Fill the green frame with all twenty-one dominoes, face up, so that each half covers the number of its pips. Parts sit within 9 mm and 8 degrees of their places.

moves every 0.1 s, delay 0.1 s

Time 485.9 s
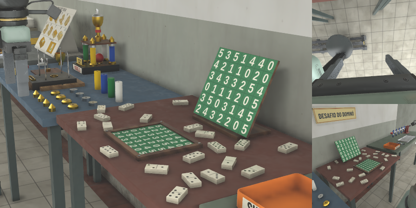C516 R427559480500600500548500412110e371460538

hold
B500496500
B500486500
B500472500
B500459500
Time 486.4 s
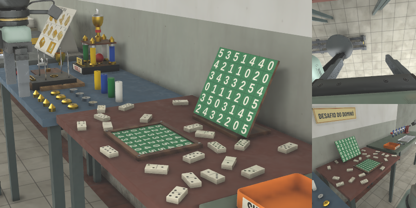C516 R429559477500600500548500412110e372460536

B500449500
B500443499
B500440499
B500440500
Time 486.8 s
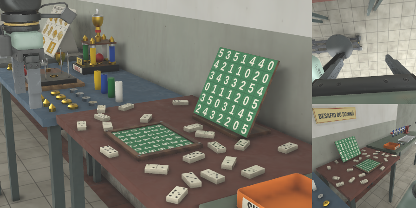C516 R440559456500600500548500412110e382460517

B500443500
B500450500
B500461500
B500473500
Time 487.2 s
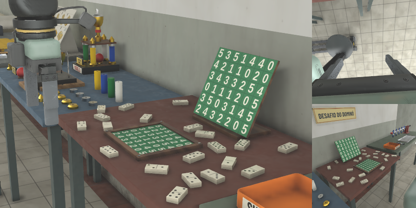C516 R452559435500600500548500412110e394460495

B500486500
hold
hold
hold
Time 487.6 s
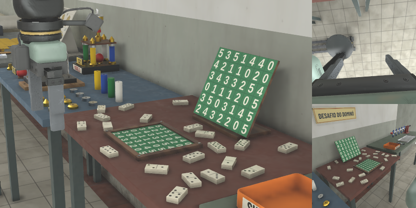C516 R454559430500600500548500412110e398460488

hold
hold
R501505514500501500460
R502510530500502500460
R502514546500502500463
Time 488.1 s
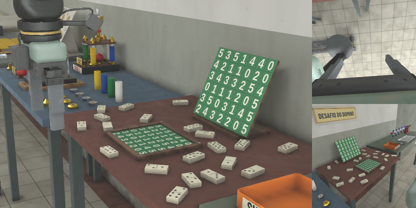C516 R454560433500600500547500412105e397459489

R502517556500503500500
R503519561500504500500
R503519561500504500500
R503519561501503500500
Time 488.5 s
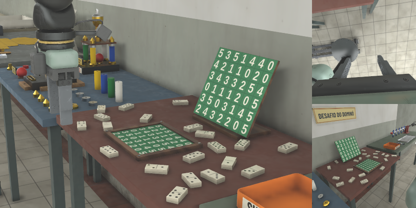C516 R456567456500600499543499410068e392458495

R503519561501503500500
R503519561500504500500
R503519561500504500500
R503519561501503500500
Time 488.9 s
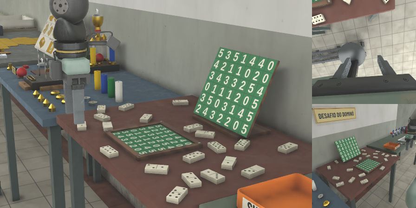C516 R457576483500600499538499408068e391457499

R503519561501503500500
R503520561501504500500
R503520561501504500500
R504519561500503500500
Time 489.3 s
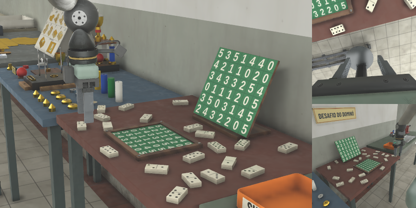C516 R458584509500600500534500406068e398459505

R504519561500503500500
R504519561501504500500
R503519560501504500500
R503519560501503500500
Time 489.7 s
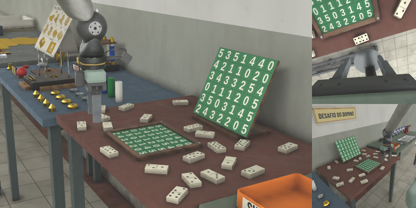C516 R460593536500600499529500404068e409463515

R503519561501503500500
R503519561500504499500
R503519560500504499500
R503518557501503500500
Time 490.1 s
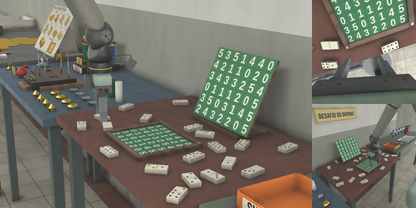C516 R461601563500600499523500403068e417471531

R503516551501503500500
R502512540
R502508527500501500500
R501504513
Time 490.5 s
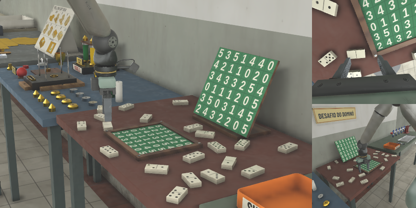C516 R462608586500600500519500402068e421480545

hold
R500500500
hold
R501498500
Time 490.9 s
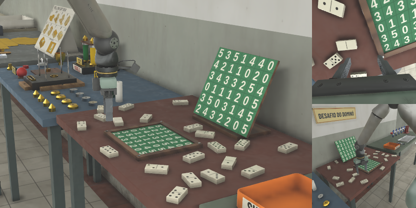C516 R462609589500600500519500402068e422482547

R500489500
R500479500
R500471499
R500467500
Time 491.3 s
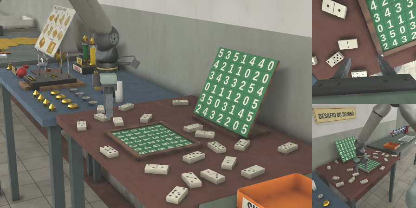C516 R462605589500600500519500402068e420479545

R500471500
R500480500
R501490500
hold
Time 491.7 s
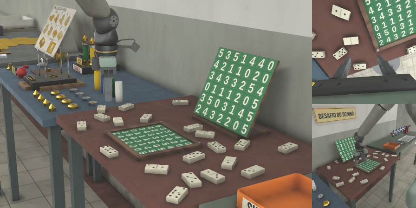C516 R462593589500600500519500402068e415474541

R500500500
hold
R499501498
R496506491500498500500
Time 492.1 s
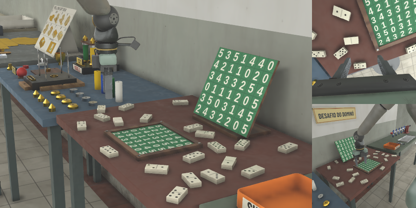C516 R462592589500600500519500402068e415474540

R492512482500495500500
R487519472500492500500
R483523465500490500500
R482524462500489500500
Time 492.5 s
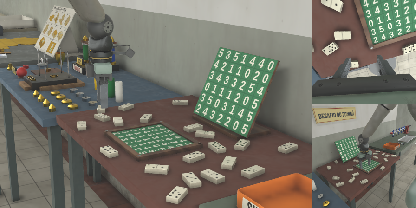C516 R458598579500600500528500404068e415472538

R482524462500489500500
R483523464500490500500
R485521467500491500500
R489516475500493500500
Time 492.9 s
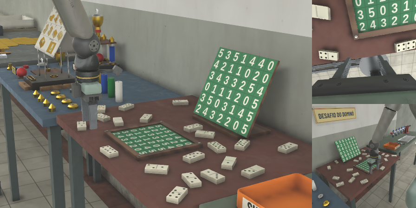C516 R450609563500600500543500409068e417471533

R492511483500495500500
R496506491
R499502497500499500500
R500500500
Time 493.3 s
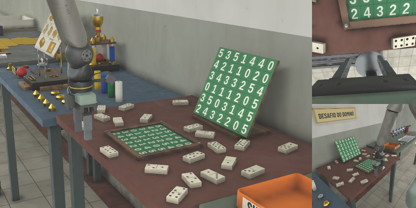C516 R448613557500600500548500412068e419472532

hold
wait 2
R500490500
R500479500
R499470500
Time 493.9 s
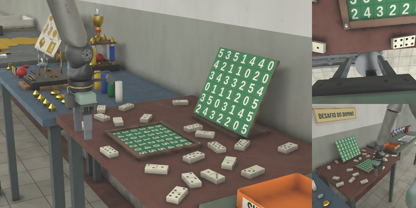C516 R448611557500600500548500413068e418471531

R500466500
R500471500
R500480500
R500490500
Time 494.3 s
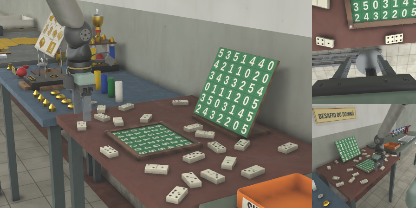C516 R447598557500600500548500412068e408464524

hold
hold
hold
hold
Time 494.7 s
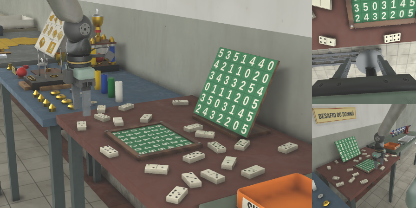C516 R447595557500600500548500413068e406463522

R507505513500502500500
R513510527500505500500
R519516541500508500500
R523519549500509500500
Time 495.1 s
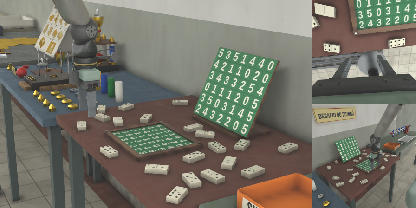C516 R451598565500600500544500410068e410466526

R526521553500510500500
R526521554500510500500
R523518551500509500500
R522516546500509499500
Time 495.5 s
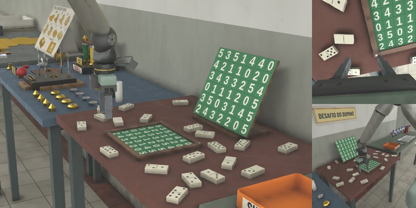C516 R462607588499600499530500405068e421478543

R517513536501507499500
R512511525501504500500
R506506512501502500500
R502502503
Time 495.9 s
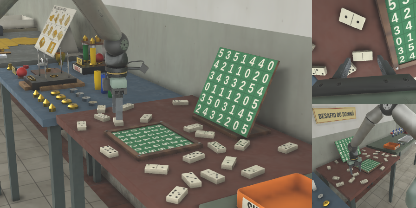C516 R469613602499600500521500402068e426489554

hold
hold
R500507500500501500500
R500514500
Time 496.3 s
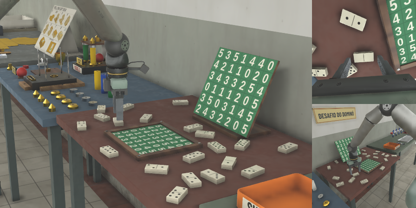C516 R469613602500600500521500402068e426490554

R501511500
R501503500500500499460
R500500500500500499460
R499500500500500500460
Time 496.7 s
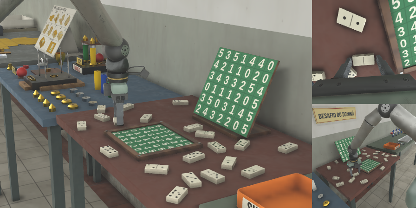C516 R469617602500600500520500402055e427492556

R500500500500500500490
R500499500500500500490
R500490500500500500490
R501480499500501500500
R509478491500507500500
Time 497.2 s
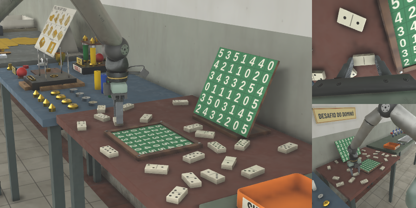C516 R469615602500600500520500402055e426491555

R519483481500513500500
R529489470500520501500
R536492463500526500500e513498483
R539495460500529500500
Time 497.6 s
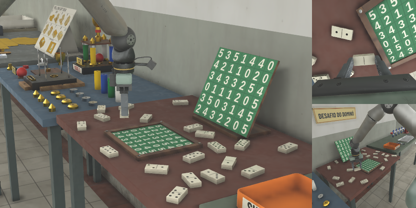C516 R477607594500600500501500400055e427487550

R540497460500529500500
R539499460500528500500
R539501460500528500500
R539502460500528499500
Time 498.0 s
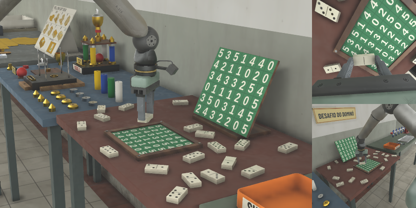C516 R494606576500600500459500409055e433488544

R539503460500528499500
R537504462500527500500
R533505466500524500500
R526507474500518500500
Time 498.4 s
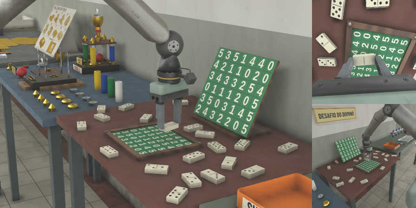C516 R511607559500600500425500434055e441494539

R518507482500513500500
R509505491
R503501498499502499500
R500499500
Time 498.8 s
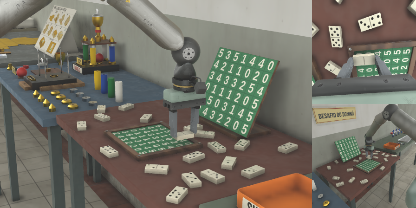C516 R519610550500600500413500451055e447499537

hold
R500501500
R499509500
R499515500
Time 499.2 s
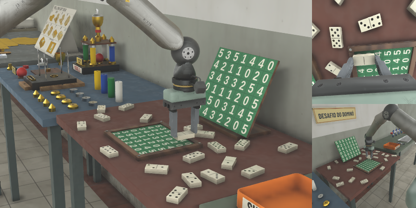C516 R519610550500600500412500452055e446499538

R500512500
R502505500
hold
R500501500501500500510
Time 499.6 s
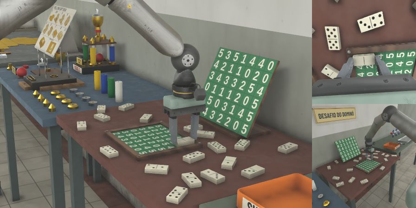C516 R519614550500600500412500452055e448501538

R500500500501500500509
hold
hold
R500499500
R500493500
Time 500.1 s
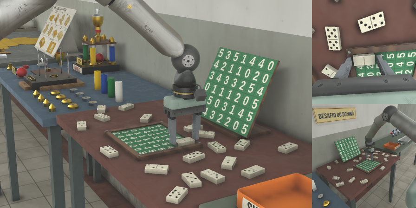C516 R519615550500600500412500452064e448501538

R498487499500500500476
R486488496500499500500
R471493493
R454495489499498500500
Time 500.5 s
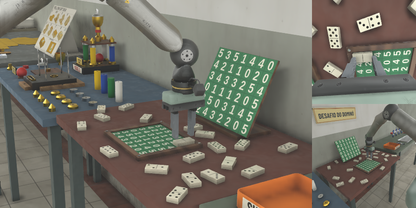C516 R517611550500600500413500451040e446497537

R443495486499497500500
R439496484500497501500
R440500485500498501500
R443503486500498500500
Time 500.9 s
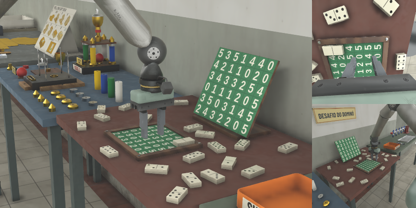C516 R494609544500600500415500448040e434483534

R447506487500498500500
R459509490500498501500
R472510494
R486507496
